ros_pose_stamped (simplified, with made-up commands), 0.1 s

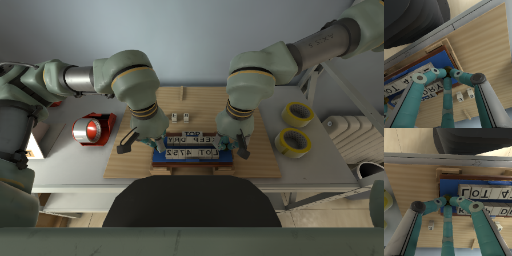R 334 -105 1007, 0 0 -100, 47 88 0, 9, tips 0 -12 147, 11 6 147, -11 6 147. L 335 105 1007, 0 0 -100, -5 100 0, 9, tips 0 13 147, 11 -6 146, -10 -7 147. Base. Head 0 54. Camera 99 0 1417, 58 0 -81, 0 -100 0
right_pose: {position: {x: 0.3345, y: -0.1049, z: 1.0067}, orientation: {x: 0.243, y: 0.970, z: 0.001, w: 0.001}}
right_gripper: {position: 0.0086}
right_thumb: {thumb_x: 0.0000, thumb_y: -0.0124, thumb_z: 0.1465}
right_index: {index_x: 0.0105, index_y: 0.0064, index_z: 0.1466}
right_middle: {middle_x: -0.0107, middle_y: 0.0058, middle_z: 0.1466}
left_pose: {position: {x: 0.3350, y: 0.1050, z: 1.0067}, orientation: {x: -0.023, y: 1.000, z: -0.002, w: 0.001}}
left_gripper: {position: 0.0093}
left_thumb: {thumb_x: 0.0000, thumb_y: 0.0129, thumb_z: 0.1466}
left_index: {index_x: 0.0111, index_y: -0.0062, index_z: 0.1465}
left_middle: {middle_x: -0.0103, middle_y: -0.0068, middle_z: 0.1466}
base: {forward: 0.0000, left: 0.0000, turn_left: 0.000}
head: {pan: 0.000, tilt: 0.944}

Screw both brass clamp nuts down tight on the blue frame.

right_pose: {position: {x: 0.3333, y: -0.1060, z: 1.0007}, orientation: {x: 0.301, y: 0.954, z: 0.001, w: 0.001}}
right_gripper: {position: 0.0092}
right_thumb: {thumb_x: 0.0000, thumb_y: -0.0129, thumb_z: 0.1463}
right_index: {index_x: 0.0109, index_y: 0.0062, index_z: 0.1468}
right_middle: {middle_x: -0.0107, middle_y: 0.0061, middle_z: 0.1468}
left_pose: {position: {x: 0.3348, y: 0.1052, z: 1.0007}, orientation: {x: 0.038, y: 0.999, z: 0.002, w: 0.000}}
left_gripper: {position: 0.0094}
left_index: {index_x: 0.0116, index_y: -0.0066, index_z: 0.1472}
left_middle: {middle_x: -0.0116, middle_y: -0.0069, middle_z: 0.1470}
base: {forward: 0.0000, left: 0.0001, turn_left: 0.000}
